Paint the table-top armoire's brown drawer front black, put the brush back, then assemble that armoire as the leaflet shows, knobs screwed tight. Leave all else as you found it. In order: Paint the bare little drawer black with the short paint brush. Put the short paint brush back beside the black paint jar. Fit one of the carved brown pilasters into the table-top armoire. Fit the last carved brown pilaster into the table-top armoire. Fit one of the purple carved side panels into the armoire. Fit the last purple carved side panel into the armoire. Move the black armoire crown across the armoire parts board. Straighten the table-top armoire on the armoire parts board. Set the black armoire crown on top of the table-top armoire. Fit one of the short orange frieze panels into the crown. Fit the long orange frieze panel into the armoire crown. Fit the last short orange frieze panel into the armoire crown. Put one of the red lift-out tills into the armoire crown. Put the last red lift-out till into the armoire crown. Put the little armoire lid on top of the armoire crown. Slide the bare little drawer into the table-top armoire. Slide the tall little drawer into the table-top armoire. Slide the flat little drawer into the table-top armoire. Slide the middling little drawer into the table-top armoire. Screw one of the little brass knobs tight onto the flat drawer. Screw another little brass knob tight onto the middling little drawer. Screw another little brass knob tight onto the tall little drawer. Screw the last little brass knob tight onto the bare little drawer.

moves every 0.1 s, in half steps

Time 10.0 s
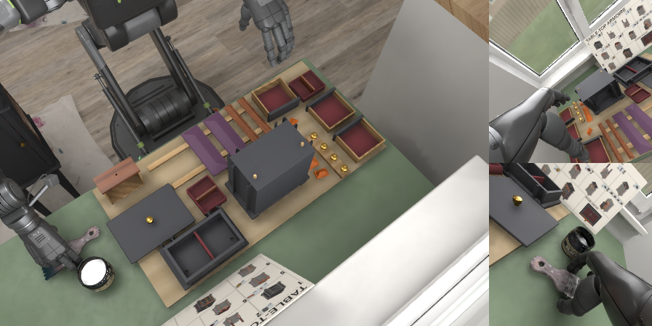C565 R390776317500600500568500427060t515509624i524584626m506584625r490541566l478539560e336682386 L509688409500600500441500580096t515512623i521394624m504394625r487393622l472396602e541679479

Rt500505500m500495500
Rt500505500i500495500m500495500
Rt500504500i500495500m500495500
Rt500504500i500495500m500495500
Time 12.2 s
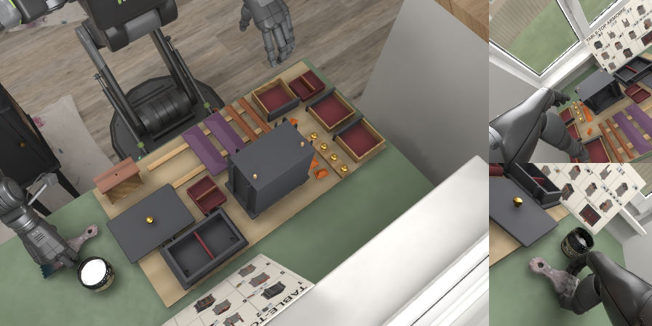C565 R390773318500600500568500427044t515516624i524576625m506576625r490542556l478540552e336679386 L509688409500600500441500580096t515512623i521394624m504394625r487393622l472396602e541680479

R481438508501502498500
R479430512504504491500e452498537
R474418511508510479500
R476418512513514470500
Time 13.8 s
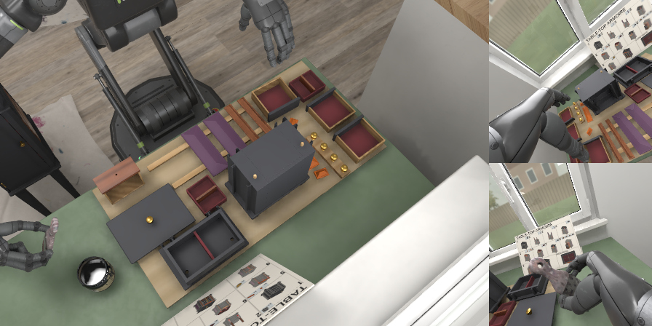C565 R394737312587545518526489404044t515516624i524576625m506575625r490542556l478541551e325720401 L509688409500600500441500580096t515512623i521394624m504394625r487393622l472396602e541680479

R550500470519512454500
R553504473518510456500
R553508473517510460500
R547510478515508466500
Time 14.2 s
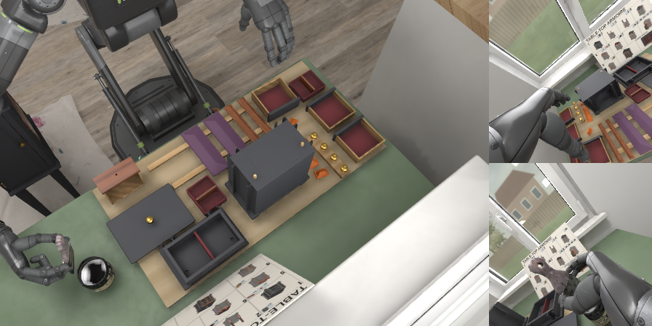C565 R405737305598514515516496401044t515516624i524576625m506575625r490542556l478541551e338733397 L509688409500600500441500580096t515512623i521394624m504394625r487393622l472396602e541680479

R535512487511506476500
R522512494506504485500
R508504499
hold
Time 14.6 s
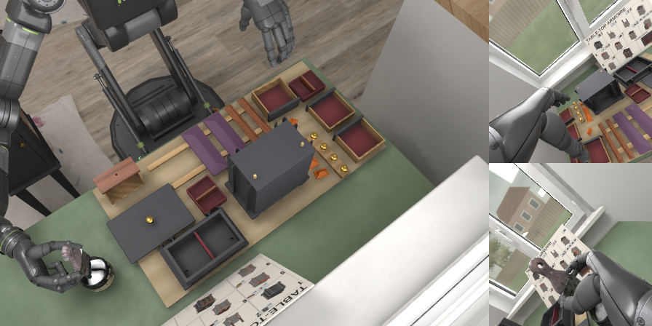C565 R411739302599500513513500401044t515516624i524576625m506575625r490542556l478541551e345738396 L509688409500600500441500580096t515512623i521394624m504394625r487393622l472396602e541679479

hold
hold
hold
R499518502
R499540502498502499500
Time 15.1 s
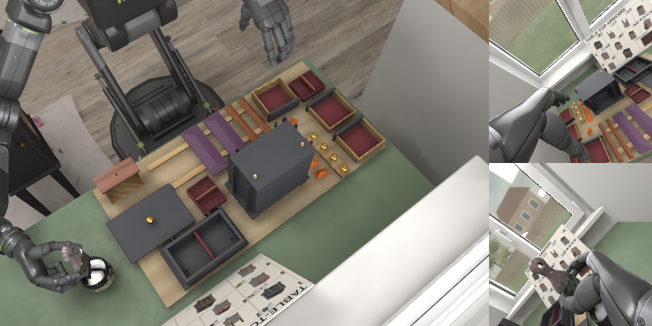C565 R410740302599501513513500401044t515516624i524576625m506575625r490542556l478541551e346738396 L509688409500600500441500580096t515512623i521394624m504394625r487393622l472396602e541679479

R500552500
R500548500497500498500
R499542502e526506492
R500536503498500499500e519504494
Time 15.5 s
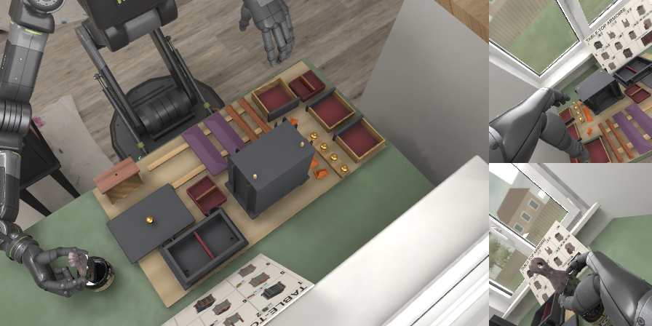C565 R410751302599499513513498401044t515516624i524576625m506575625r490542556l478541551e352742396 L509688409500600500441500580096t515512623i521394624m504394625r487393622l472396602e541679479

R500520503
hold
hold
hold
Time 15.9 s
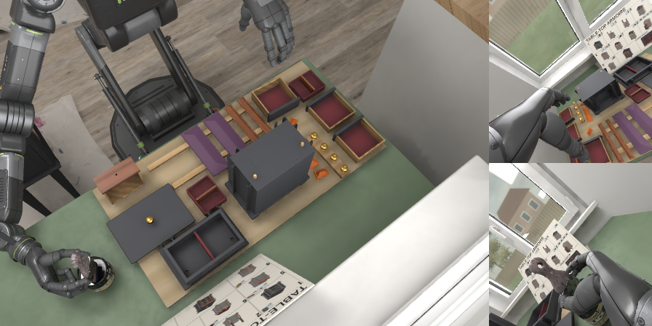C565 R410754302599499512512498401044t515516624i524576625m506575625r490542556l478541551e353742396 L509688409500600500441500580096t515512623i521394624m504394625r487393622l472396602e541679479

hold
R499474502
R499450502
R500438503
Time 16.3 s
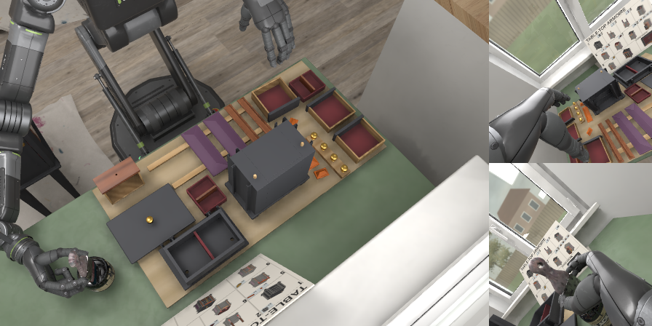C565 R410750301599499512512498401044t515516624i524576625m506576625r490542556l478541551e351741396 L509688409500600500441500580096t515512623i521394624m504394625r487393622l472396602e541679479

R501440506499500502500
R504442511497500508500
R513450520495500516500
R523454535491498531500
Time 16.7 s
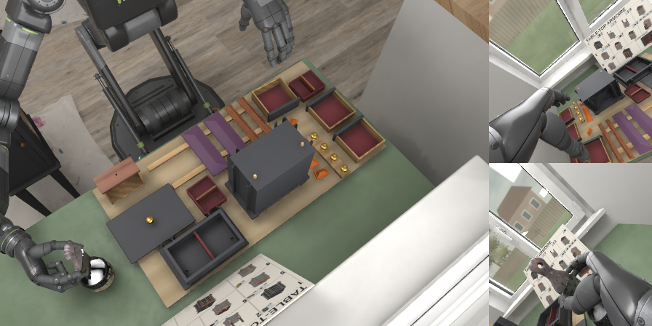C565 R411739303599505512513497401044t515516624i524576625m506576625r490542556l478541551e343737397 L509688409500600500441500580096t515512623i521394624m504394625r487393622l472396602e541679479

R533460553487496543500e424428505
R537466563484494548500e423406499
R541474569483490550500
R539480575483486550500
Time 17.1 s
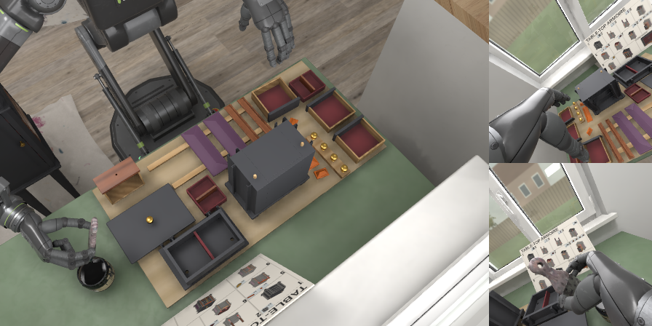C565 R419734315591539514519492402044t515516624i524576625m506576625r490542556l478541551e328720398 L509688410500600500441500580096t515512623i521394624m504394625r487393622l472396602e541680479

R536480582479482547500
R527488591479474542500
R516494595482464534500
R496500598488456519500
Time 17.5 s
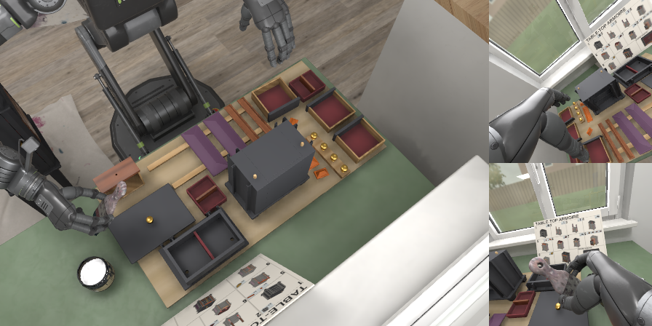C565 R424733333572566521539487409044t515516624i524575625m506575625r490542556l478541551e322703398 L509688409500600500441500580096t515512623i521394624m504394625r487393622l472396602e541680479

R482504597494452505500
R478504586496458495500
R479500574499464492500e489426512 Le500498500
R479498564500472490500e490454513 Le500498500
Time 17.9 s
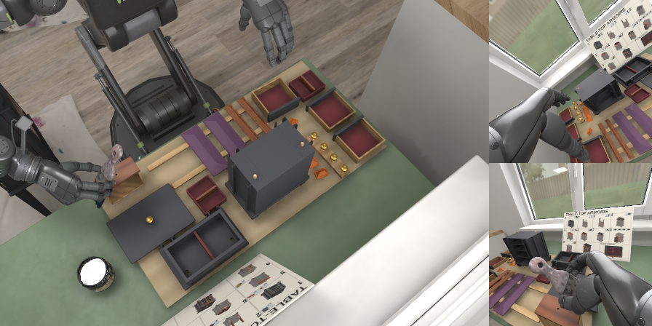C565 R419735352562568539564485425044t515516624i524575625m506575625r490542556l478541551e318688401 L509688409500600500441500581096t515512623i521394624m504394625r487393622l472396602e541679479

R486498555503480490500e489486514
R492502544503488492500e492502511
R498502529501492496500e491510508
hold
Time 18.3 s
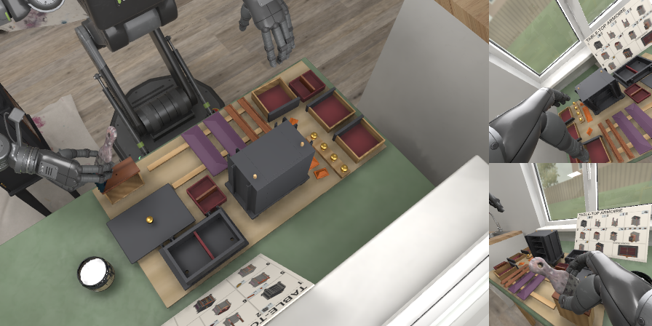C565 R417735361562564546571481432044t515516624i524575625m506575625r490542556l478541551e316686404 L509688409500600500441500580096t515512623i521394624m504394625r487393622l472396602e541679479

hold
R500500503502500501500
hold
hold
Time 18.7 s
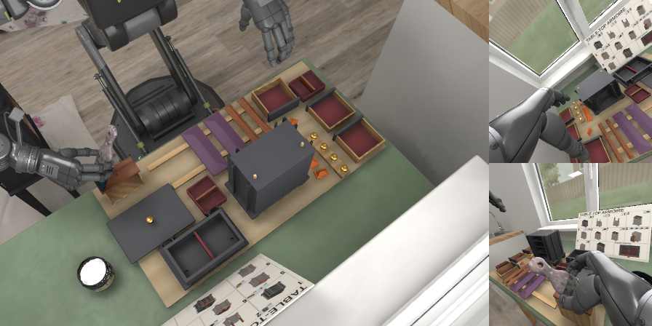C565 R418735361561564547571482432044t515516624i524575625m506575625r490542556l478541551e316687404 L509688409500600500441500580096t515512623i521394624m504394625r487393622l472396602e541679479

R500506503
R504514505499502502500
R515512514
R526504522
